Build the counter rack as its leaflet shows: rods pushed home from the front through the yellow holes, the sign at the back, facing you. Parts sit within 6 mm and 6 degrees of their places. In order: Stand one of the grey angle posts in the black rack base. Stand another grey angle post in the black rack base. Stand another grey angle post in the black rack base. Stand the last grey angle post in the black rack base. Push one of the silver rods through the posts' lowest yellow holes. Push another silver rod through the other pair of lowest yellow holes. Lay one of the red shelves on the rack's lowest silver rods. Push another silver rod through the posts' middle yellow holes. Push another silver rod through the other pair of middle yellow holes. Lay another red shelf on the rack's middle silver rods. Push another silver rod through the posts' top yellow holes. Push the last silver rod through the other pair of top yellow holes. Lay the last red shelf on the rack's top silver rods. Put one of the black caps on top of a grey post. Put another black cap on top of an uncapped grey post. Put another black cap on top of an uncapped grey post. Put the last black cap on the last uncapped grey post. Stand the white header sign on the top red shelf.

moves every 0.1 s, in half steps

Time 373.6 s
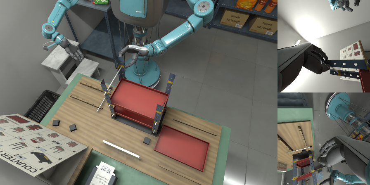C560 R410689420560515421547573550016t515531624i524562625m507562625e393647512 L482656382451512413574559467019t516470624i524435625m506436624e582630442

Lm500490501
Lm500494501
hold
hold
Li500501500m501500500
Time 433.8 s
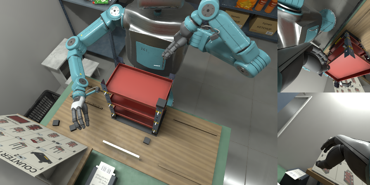C560 R438680313529545415484415450043t515518624i524576626m507576626e407678435 L530630371432546443503423436016t515469625i524438625m506438625e611627357

R455556509516528479500
R458552510519528479500
R461548511519528479500
R463544512521526480500
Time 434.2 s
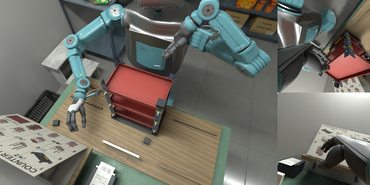C560 R430690315520551416464424446043t515518624i524576626m506576626e406676437 L530630371432546443503423436016t515469625i524438625m506438625e611627357

R464540513524526481500
R467536514524526481500e492472497
R467534514524524481500
R466530517527524482500
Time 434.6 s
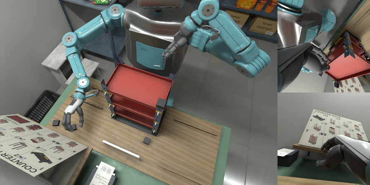C560 R421700318512563423442442443043t515518624i524576626m506576626e404672436 L530630371432546443503423436016t515469625i524438625m506438625e611627357

R468528516527522482500
R471526517527522482500
R469526518529522481500
R470526520529520481500
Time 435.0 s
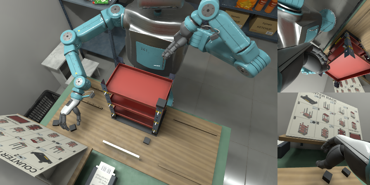C560 R414706323510576436426462444043t515518624i524576626m506576626e404668435 L530630371432546443503423436016t515469625i524438625m506438625e611627357

R470522520528520479500
R470522520528520479500e501476488
R472524521528520479500e503476487
R474524520527518482500
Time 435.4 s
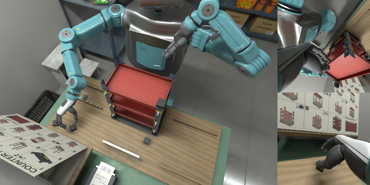C560 R408712327514586450414485451043t515518624i524576626m506576626e404663434 L530630371432546443503423436016t515469625i524438625m506438625e611627357

R476524519525516483500
R483528515520512486500
R489530510513508489500
R495528507506504495500
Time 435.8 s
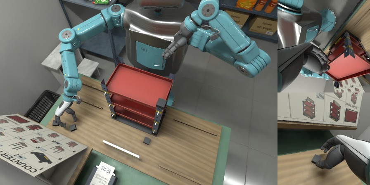C560 R404717331519590462409501458043t515518624i524576626m506576626e405663432 L530630371432546443503423436016t515469625i524438625m506438625e611627357

R499522503
R500512500
hold
hold
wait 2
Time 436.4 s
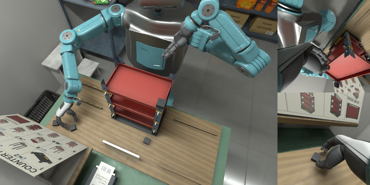C560 R404720331519591462409502458043t515518624i524576626m506576626e405664431 L530630371432546443503423436016t515469625i524438625m506438625e611627357

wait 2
R501506497
R501514493
R504526487
R507532483
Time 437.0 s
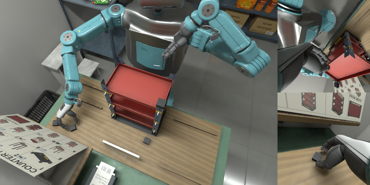C560 R404723330519591462409502458043t515518624i524576626m506576626e406666430 L530630371432546443503423436016t515469625i524438625m506438625e611627357

R504528487500502500500
R503520492
R502510495
hold
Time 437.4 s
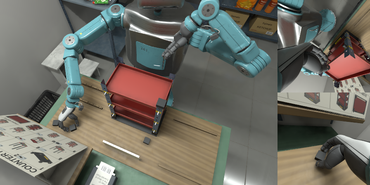C560 R405727328519591462409502459043t515518624i524576626m506575625e408668427 L530630371432546443503423436016t515469625i524438625m506438625e611627357

hold
hold
Rt501507500i500495500m500495500
hold
Ri500495500
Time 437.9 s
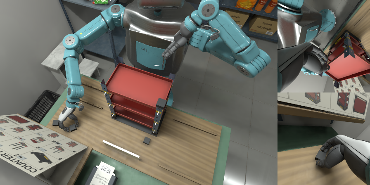C560 R405727328519591462409502459035t515523625i524572626m507572625e409668427 L530630371432546443503423436016t515469625i524438625m506438625e611627357

Rt500505500i500494500m500495500
Rt500504500i500494500
Rt500499500i500499500m500496500
Rt500504499i499498499m500499500
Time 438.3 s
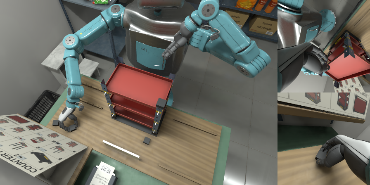C560 R405727328519591462409502459030t515524625i524569626m507569625e409668427 L530630371432546443503423436016t515469625i524438625m506438625e611627357

Rt501511497i499495498m499497499
Rt501517496i499492498m499495498
Rt501517496m499494498
Ri499492498m500493498
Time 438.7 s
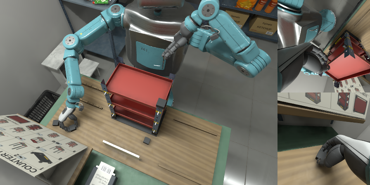C560 R405728328519591462409502459027t515527624i524569625m506569625e409668427 L530630371432546443503423436016t515469625i524438625m506438625e611627357

R501502502i499491498
Rt502515496
hold
hold
Rm499494498
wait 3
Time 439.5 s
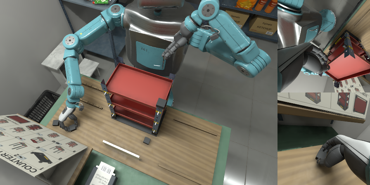C560 R405728328519591462409502459027t515527624i524568625m507569625e409668427 L530630371432546443503423436016t515469625i524438625m506438625e611627357

Rt503515496
Rm500495499
hold
hold
hold
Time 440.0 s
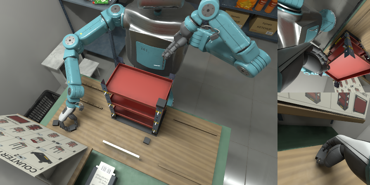C560 R405728328519591462409502459027t516527624i524569625m507569625e409668427 L530630371432546443503423436016t515469625i524438625m506438625e611627357

R500492500
R500478500
R502454499499500503500e492474502
R505438502t501515496e489466505
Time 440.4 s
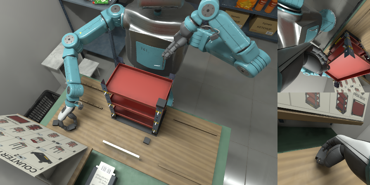C560 R405725328519591462409502459027t516527624i524569625m507569625e408666428 L529630371432546443503423436016t515469625i524438625m506438625e611627357

R514422506498498501500e487462509
R525412510500492500500t500515496e486458512
R538404514502488499500e487456513
R549400518504486498500e490456512
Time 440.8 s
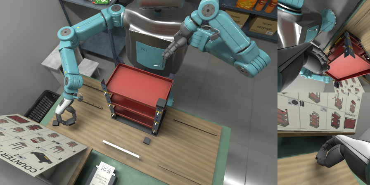C560 R411705330520591463411501455027t515527624i524569625m507569625e405657430 L530630371432546443503423436016t515469625i524438625m506438625e611627357

R555400521504484498500e491456513
R559404524503482496500e493456513
R562408529503482496500e495458512
R563408531502480499500e496458513
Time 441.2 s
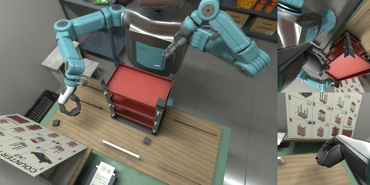C560 R421687335525591466416502446027t515527624i524568625m507569625e403648433 L530630371432546443503423436016t515469625i524438625m506438625e611627357

R564410535502480499500
R568412537501480497500
R567414540501480497500
R566416543502480499500
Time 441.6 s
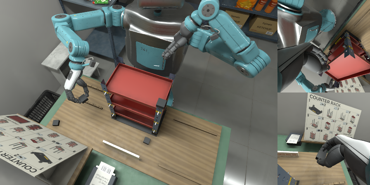C560 R437666344530591471426503433027t515527624i524568625m507569625e403640435 L530630371432546443503423436016t515469625i524438625m506438625e611627357

R567416545502480499500
R568418546500480500500e511454504
R569420548498480501500
R569422553498480501500
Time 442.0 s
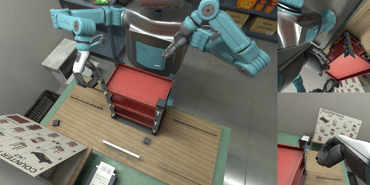C560 R451649354533591475436502423027t515527624i524568625m507569625e405631436 L530630371432546443503423436016t515469625i524438625m506438625e611627357

R569424553497480499500
R570426554497480499500
R573430555498478501500
R571436556498478501500e521456501
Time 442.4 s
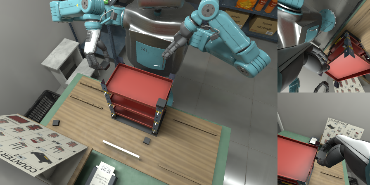C560 R466633366536591478448500415027t515527624i524568625m507569625e408623436 L530630371432546443503423436016t515469625i524438625m506438625e611627357

R564450551498480501500
R554470545498482501500
R537502529500488500500
R518526513500494500500
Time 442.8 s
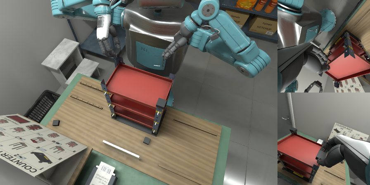C560 R478627376538591482459499409027t515527624i524568625m507569625e411618436 L530630371432546443503423436016t515469625i524438625m506438625e611627357

R504534504
R501528502
R500516500
hold
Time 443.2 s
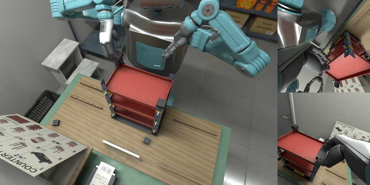C560 R478632376538591482460499408027t515527624i524568625m507569625e409620436 L530630371432546443503423436016t515469625i524438625m506438625e611627357

hold
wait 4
R500502500
R501508502500502500500
R501510502
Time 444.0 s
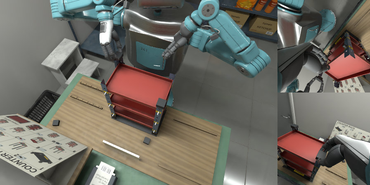C560 R478633376538591482460499409027t515527624i524568625m507569625e409621436 L530630371432546443503423436016t515469625i524438625m506438625e611627357

R501512502501502502500
R501508502501502502500
R501506502
R500506500
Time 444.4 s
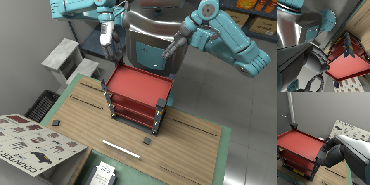C560 R478635377537591482458499409027t515527624i524568625m507569625e409621436 L530630371432546443503423436016t515469625i524438625m506438625e611627357

R500510500
R500512500
R500512500
R500512500
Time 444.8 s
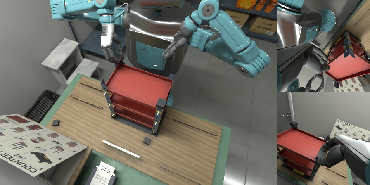C560 R478637377537591482458499409027t515527624i524568625m507569625e408622436 L530630371432546443503423436016t515469625i524438625m506438625e611627357

R500512500
R500512500
R500510500
hold
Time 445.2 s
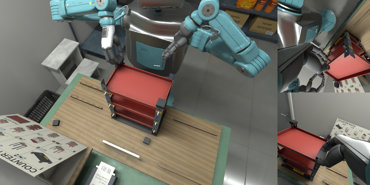C560 R478639377537591482458499409027t515527624i524568625m507569625e408623436 L530630371432546443503423436016t515469625i524438625m506438625e611627357

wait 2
Rt502508498i499495499m500497499
Rt500501500i500499500m500499500
Rt500499500i500501500m500501500
Rt500499500i500502500m500502500
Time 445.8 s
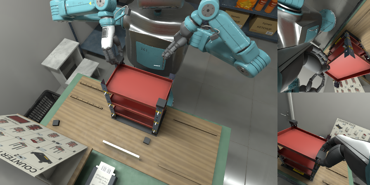C560 R478640377537591482458499409029t515526624i524569626m507570625e408623436 L530630371432546443503423436016t515469625i524438625m506438625e611627357

Rt500498500i500502500m500502500
Rt500498500i500503500m500503500
Rt500493500i500505500m500505500
Rm500504500
Rm499502500
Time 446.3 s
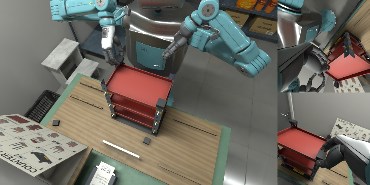C560 R478640377537591482458499409041t515520624i524575626m507576625e408623436 L530630371432546443503423436016t515469625i524438625m506438625e611627357

hold
hold
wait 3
R498496501
R495488503
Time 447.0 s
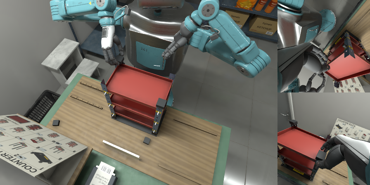C560 R478640377537591482458499409043t515518624i524576626m506576626e408623436 L530630371432546443503423436016t515469625i524438625m506438625e611627357

R489474505
R482458509
R472452507500502500500
R462458499499506498500
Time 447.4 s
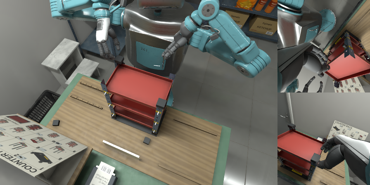C560 R474631378537591481457499410043t515518624i524576626m506576626e408621438 L530630371432546443503423436016t515469625i524438625m506438625e611627357

R445478488501514497500e489500523
R428502471501520497500e485512523
R419526458503524496500e482524518
R416544453503526496500
